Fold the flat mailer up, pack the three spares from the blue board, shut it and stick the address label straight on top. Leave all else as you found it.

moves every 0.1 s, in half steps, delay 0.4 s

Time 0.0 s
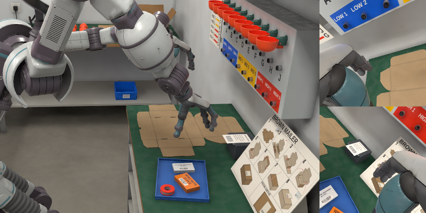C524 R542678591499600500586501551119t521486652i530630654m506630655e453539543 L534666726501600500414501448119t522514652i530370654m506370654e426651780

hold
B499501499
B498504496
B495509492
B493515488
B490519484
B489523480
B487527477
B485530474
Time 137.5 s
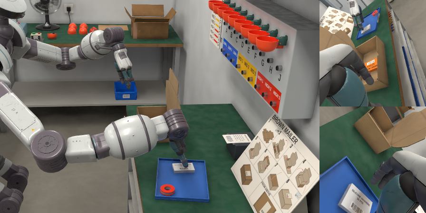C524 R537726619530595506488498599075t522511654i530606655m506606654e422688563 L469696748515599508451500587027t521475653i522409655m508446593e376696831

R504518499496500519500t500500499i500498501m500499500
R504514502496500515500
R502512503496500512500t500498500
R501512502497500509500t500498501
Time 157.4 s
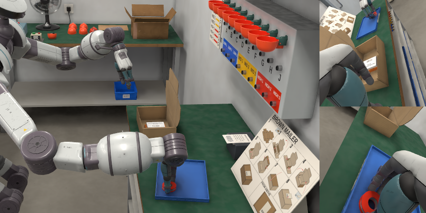C524 R522734587502600501510499600045t521518654i530583655m506584655e414685552 L469697748515599508451500587027t521475653i522409655m508446593e375696831

R489464573499496488500t500514498i499491498m500493498e493496493
R489472592501494497500t500515498i499491498m500492498e512504511
R490476603501494502500t500514498i500492498e523508520
R488476604501494502500t500512499i500494499m501494499e526508524
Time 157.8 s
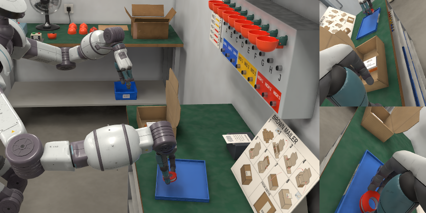C524 R521722591522597499509499600042t522521653i530582654m506584654e403683542 L469696748515599508451500587027t521475653i522409655m508446593e376696831

R487474603501494502500e529508529
R486476601501492502500e530508530
R487476603501492502500e531508532
R487476603501492502500e536506536
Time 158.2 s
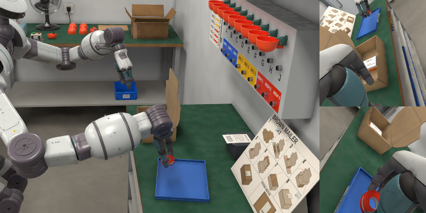C524 R519717608523597499506499600042t522521653i530581654m505584654e406684544 L469697748514599508451500587027t521475653i522409655m508446593e376696831

R488476604501494502500
R490478603500494500500
R487480603502492499500
R487480603503492501500
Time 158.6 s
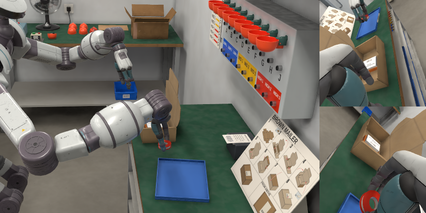C524 R516712630522597501500499600042t521520654i530582655m506584655e412685551 L469697748515599508451500587027t521475653i522409655m508446593e376696831

R487482603501494502500
R488484604501494502500e541498554
R487490605500494500500
R487494605500492500500
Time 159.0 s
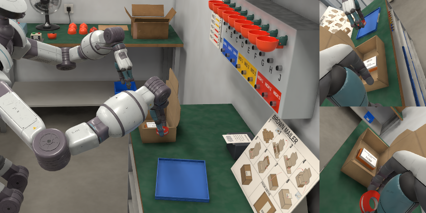C524 R513707654522598502495499600042t521520654i530581655m506584655e422687563 L469697748515599508451500587027t521475653i522409655m508446593e376696831

R487500605502492499500
R488502604502494499500
R489506599500494500500
R491506590500494500500
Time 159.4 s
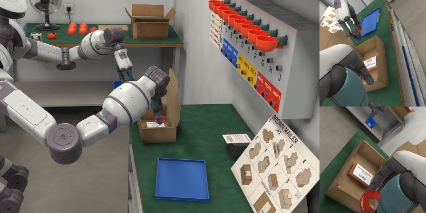C524 R510705677521598503490499600042t521520654i530581655m506584655e431688575 L469697748515599508451500587027t521475653i522409655m508446593e376696831

R493508575502496499500
R495506557502496499500m500493498e515500536
R498502530t499513498
hold
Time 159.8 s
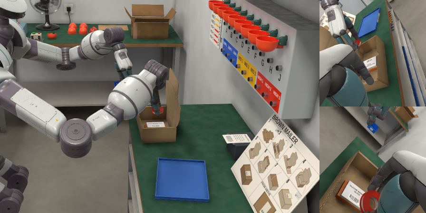C524 R508705695521598504486499599042t521520654i530581655m506584655e436689586 L469697748515599508451500587027t521475653i522409655m508446593e376696831

hold
hold
R503540501498500511500
R504576502497500521500
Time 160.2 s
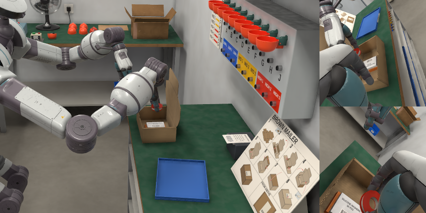C524 R507706705521598505484499599042t521520653i530581655m505584655e439689595 L469697748515599508451500587027t521475653i522409655m508446593e376696831

R505586504497500524500
R506566501498500518500t500515498i499493498m501493497
R503548501497500514500
R500536500497500509500t501517497i500492498m501492497
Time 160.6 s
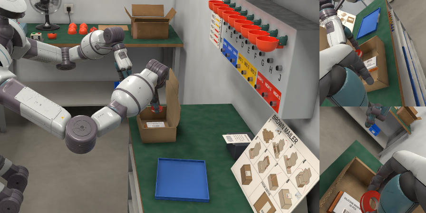C524 R507711705516599504484499599042t521520653i530581655m505584655e439690595 L469696748515599508451500587027t521475653i522409655m508446593e376696831

R500528500497500507500i500492498
R502522499499500506500
R503512501t501516498
R500508500
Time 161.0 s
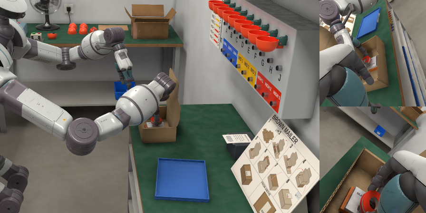C524 R507725705502600502484499599041t521521653i530581654m506583654e439696601 L469697748515599508451500587027t521475653i522409655m508446593e376696831

R500508500
hold
R502508499498500501500t501513499i500494499m500495499
Rt500504500i500498500m500498500
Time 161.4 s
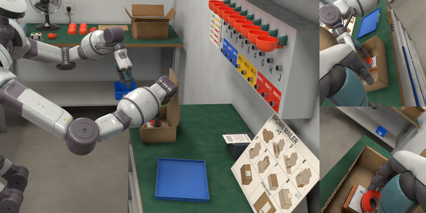C524 R507727705500600502484498599041t521521653i530581654m506583654e439696602 L469696748515599508451500587027t521475653i522409655m508446593e376696831

R500508500t500499500i500501500m500501500
hold
Ri500502500m500501500
Rt500500499m500502500
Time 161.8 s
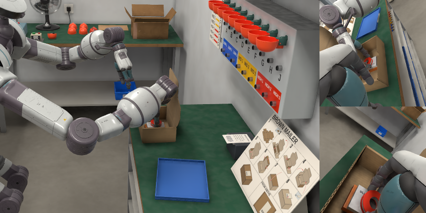C524 R507727705499600502484498599041t521520653i530581654m506583655e439696603 L469696748515599508451500587027t521475653i522409655m508446593e376696831

Rt500498500i500504500m500504500
Rt501495500i500511501m500511500
Rt501493500i499521500m500515500
Rt501492500i499526500m500518500
Rt500492500i500518499
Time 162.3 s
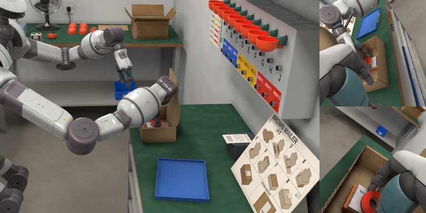C524 R507728705499600502484498599046t520517653i530582654m506585654e439696603 L469696748515599508451500587027t521475653i522409655m508446593e376696831

Rt500496500i500506500m500506500
Rt500499500i500498501
Rt500502500
Rt500503500
